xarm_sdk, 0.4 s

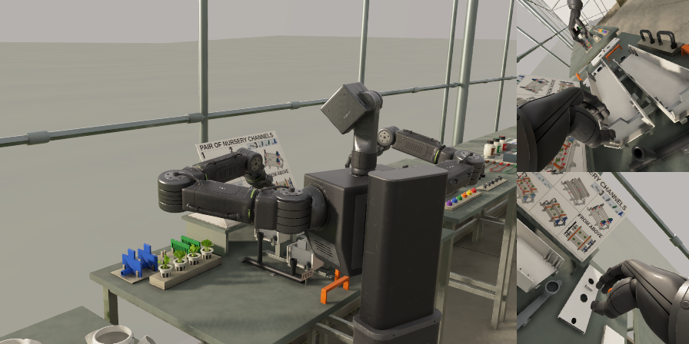R 522 -380 1054, 13 5 -99, 93 34 14, 20, tips 12 23 105, 20 56 105, 5 56 105, -8 34 55, -18 33 49. L 435 48 1008, 2 0 -100, -39 92 -1, 22, tips 13 -22 105, 20 -57 106, 6 -56 105, -8 -34 54, -18 -33 50. Base. Camera -983 931 1545, 83 -50 -24, -51 -86 2
right.set_servo_cartesian([522.3, -380.1, 1054.1, 172.0, -0.3, 110.0])
right.set_gripper_position(207)
right.move_thumb(12.3, 23.4, 104.6)
right.move_index(20.0, 55.7, 105.2)
right.move_middle(5.5, 55.7, 105.0)
right.move_ring(-8.5, 33.8, 55.4)
right.move_little(-18.2, 33.1, 49.5)
left.set_servo_cartesian([435.2, 47.5, 1007.8, -179.6, 1.1, -156.9])
left.set_gripper_position(236)
left.move_thumb(12.7, -21.8, 104.5)
left.move_index(20.1, -57.0, 105.7)
left.move_middle(5.5, -56.4, 105.3)
left.move_ring(-8.5, -34.4, 54.2)
left.move_little(-18.3, -32.9, 49.6)
base.move(0.0, 0.0, 0.0)

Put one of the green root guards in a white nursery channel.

right.set_servo_cartesian([522.2, -380.0, 1053.8, 172.0, -0.2, 110.0])
right.set_gripper_position(204)
right.move_thumb(12.4, 23.5, 104.6)
right.move_index(20.0, 55.8, 105.2)
right.move_middle(5.5, 55.7, 104.9)
right.move_ring(-8.5, 33.9, 54.7)
right.move_little(-18.0, 33.1, 49.5)
left.set_servo_cartesian([497.8, 127.6, 1022.3, -180.1, 0.6, -158.5])
left.set_gripper_position(237)
left.move_thumb(12.7, -21.5, 104.5)
left.move_index(20.0, -56.6, 105.4)
left.move_middle(5.5, -56.2, 105.2)
left.move_ring(-8.4, -33.9, 55.3)
left.move_little(-18.0, -32.9, 49.8)
